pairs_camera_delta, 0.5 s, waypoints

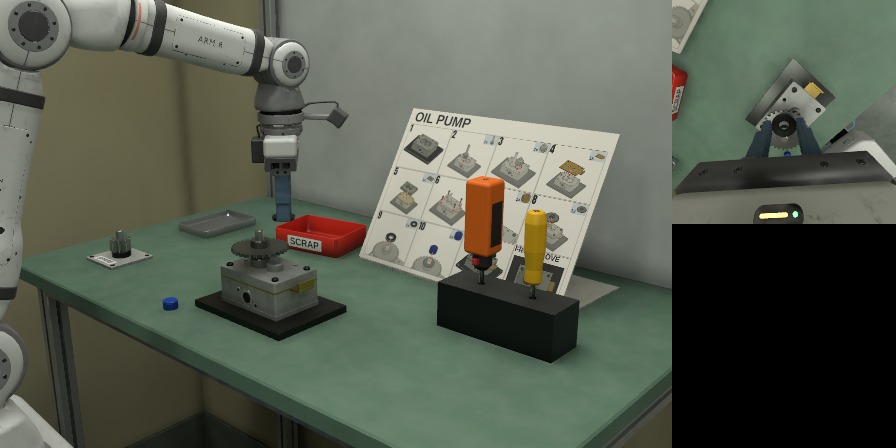R -80 -22 1231, 1 96 29, 2 29 -96, 34. Camera 491, -2 -96 -29

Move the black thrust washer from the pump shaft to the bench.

position x=+126 y=+90 z=+23 rotation rx=+0.0 ry=+0.1 rz=-0.2 grip=-34
